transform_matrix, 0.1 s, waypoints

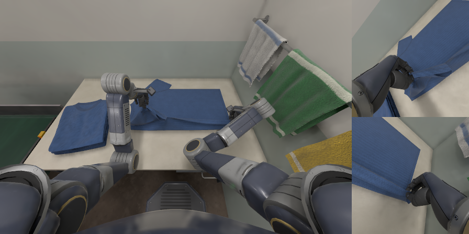R 488 -330 881, -12 0 -99, 99 -12 -12, 0, tips 18 45 122, 23 59 126, 4 54 124, -12 51 122, -28 53 109. L 502 161 992, -9 1 -100, -99 14 10, 0, tips 16 -46 121, 21 -59 125, 4 -54 124, -12 -52 122, -28 -54 109. Base. Head 0 54. Camera 107 0 1454, 58 0 -81, 0 -100 0
right matrix: 0.120 0.986 -0.116 0.488 0.993 -0.120 0.004 -0.330 -0.010 -0.115 -0.993 0.881; gripper: 0.000; thumb: 0.018 0.045 0.122; index: 0.023 0.059 0.126; middle: 0.004 0.054 0.124; ring: -0.012 0.051 0.122; little: -0.028 0.053 0.109
left matrix: -0.139 -0.986 -0.095 0.502 -0.990 0.139 0.009 0.161 0.005 0.095 -0.995 0.992; gripper: 0.000; thumb: 0.016 -0.046 0.121; index: 0.021 -0.059 0.125; middle: 0.004 -0.054 0.124; ring: -0.012 -0.052 0.122; little: -0.028 -0.054 0.109
base: 0.000 0.000 0.000
head: 0.000 0.950

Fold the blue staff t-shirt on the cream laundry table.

right matrix: 0.119 0.987 -0.109 0.488 0.993 -0.119 0.003 -0.330 -0.010 -0.108 -0.994 0.881; thumb: 0.019 0.066 0.111; index: 0.020 0.042 0.119; middle: 0.005 0.049 0.122; ring: -0.012 0.052 0.122; little: -0.028 0.054 0.109
left matrix: -0.145 -0.985 -0.089 0.502 -0.989 0.145 0.009 0.161 0.004 0.089 -0.996 0.992; thumb: 0.018 -0.064 0.112; index: 0.020 -0.044 0.119; middle: 0.004 -0.050 0.121
base: -0.001 0.000 0.000
head: -0.011 0.943
